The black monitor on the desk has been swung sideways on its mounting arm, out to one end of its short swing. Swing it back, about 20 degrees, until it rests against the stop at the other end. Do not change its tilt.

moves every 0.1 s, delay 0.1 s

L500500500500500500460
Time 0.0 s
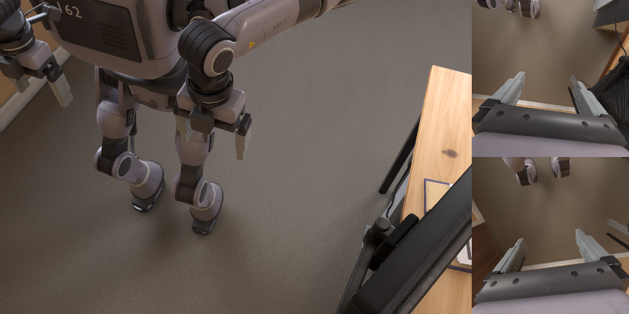C555 R409656397500600501593500464094e344613426 L496649361499600500593501464094e547599412

L505503495498500498460
L514507488494500494460
L522512481491500491500
L527514476489500489500
L530515474487500488460
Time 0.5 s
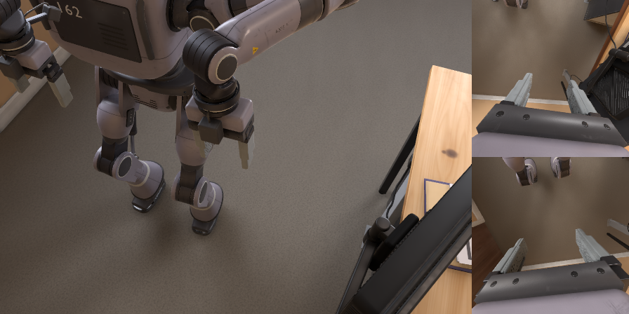C555 R409656397500600501593500464094e344613426 L501652356507599492593491464068e548600412

L531515473487500487460
L531514473487499487472
L530514472487499487500
L530513472486500487500
L530513473486500487500
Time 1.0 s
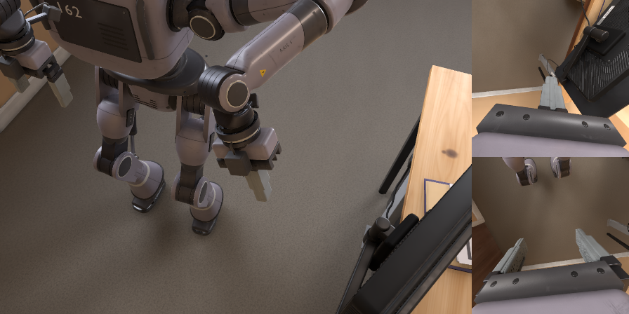C555 R409656397500600501593500464094e344613426 L518660342530591470587462470000e549603412

L530512473487500487500
L530512472487500487500
L530512472486500487500
L529511473486500487500
L529510472487500487500
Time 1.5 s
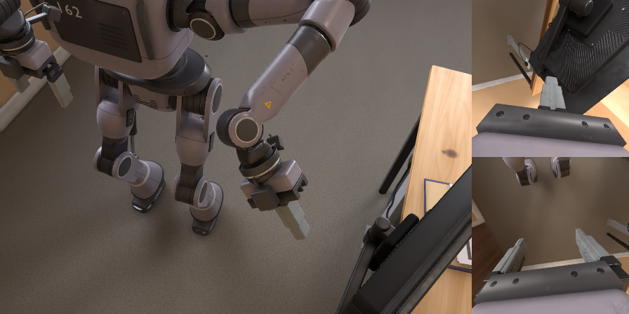C555 R409656397500600501593500464094e344613426 L536668325551568448573434484000e550606409

L529510472487500488500
L527509473488500489500
L525508475489500490500
L520506478492500493500
L516505483
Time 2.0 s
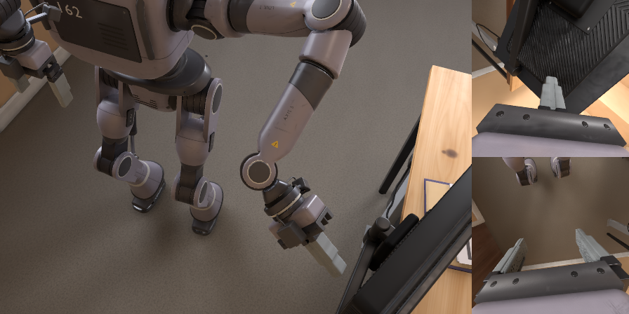C555 R409656397500600501593500464094e344613426 L551673311563544436558418500000e548612401

L509503490
L504501497
hold
L500500500
hold
L502500497
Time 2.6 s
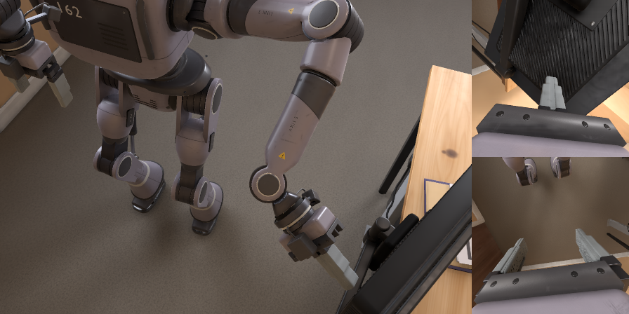C555 R409656397500600501593500464094e344613426 L554674308563542435557418502000e547614399

L506500494
L509500492
L511500492
L515500490
L517500490
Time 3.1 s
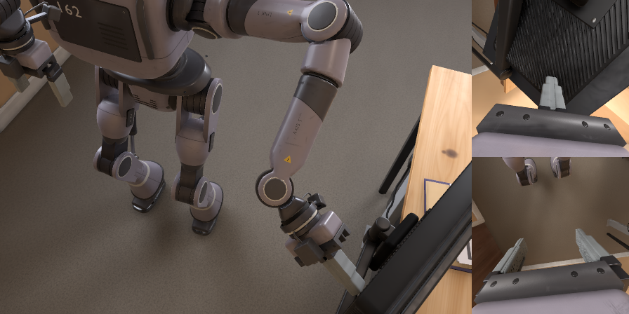C555 R409655398500600501593500464094e344613426 L557674305563542435557418501000e547614398

L518500490
L518500491
L519500492
L519500493e500500500
L519500493e500501500
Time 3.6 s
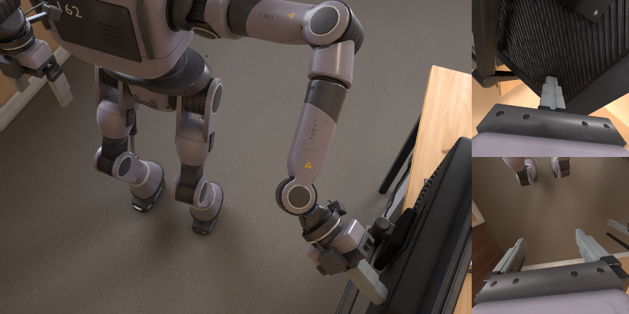C555 R409655398500600500593500464094e344613426 L567674302564543436557418502000e548616398

L518500494
L515500494
L513500495
L510500495
L510500496
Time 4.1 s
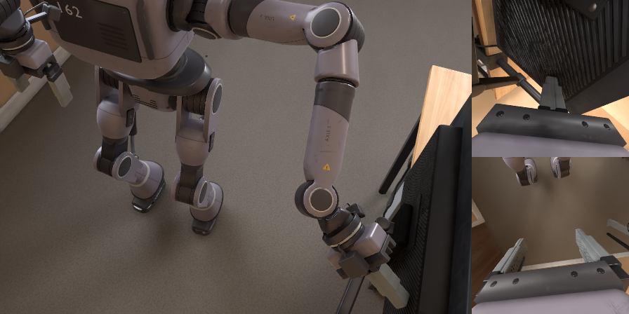C555 R409655398500600500593500464094e344614426 L574674300564543436557418502000e548617399

L509500496
hold
hold
L499499501
L488497506499500499540
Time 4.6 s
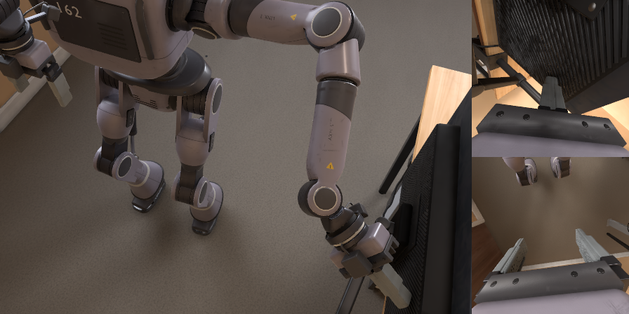C555 R409655398500600501593500464094e344614426 L575674300563543435557418501000e549618399

L475494513500500499540
L469490517500500499540
L471488518500500500540e501487509
L475487519500500500540e500486509
L481487517500500500540
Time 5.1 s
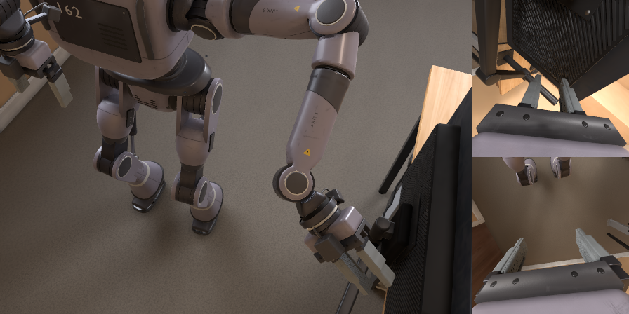C555 R409656397500600501593500464094e344613426 L563670307563542435557418501040e550614403

L487490513500500500533
L494494506
L498498502
hold
hold
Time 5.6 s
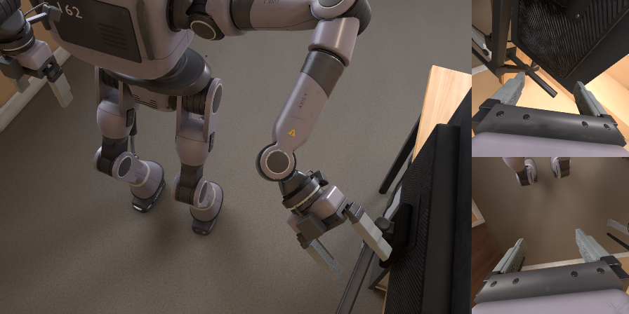C555 R409656397500600501593500464094e344614426 L557666312563542435557418501094e551610406

hold
hold
hold
hold
hold
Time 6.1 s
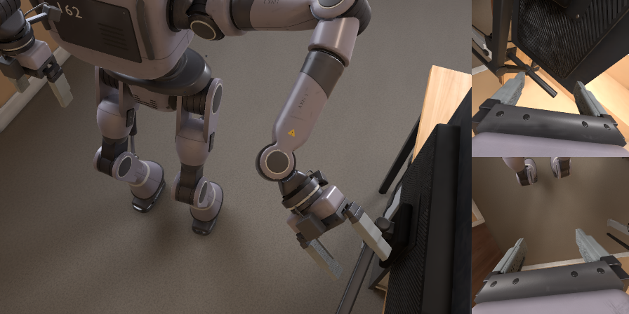C555 R409656397500600501593500464094e344614426 L557666312563542435557418501094e551610406

hold
hold
hold
hold
hold
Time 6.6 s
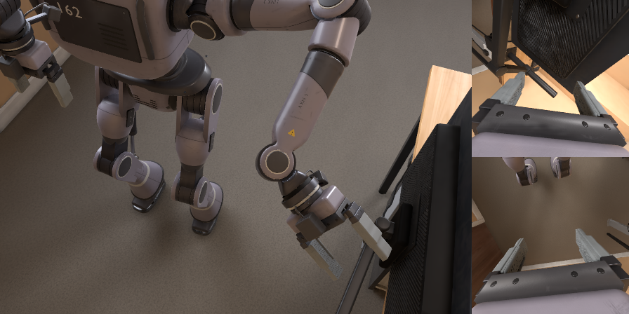C555 R409656397500600501593500464094e344614426 L557666312563542435557418501094e551610406

done
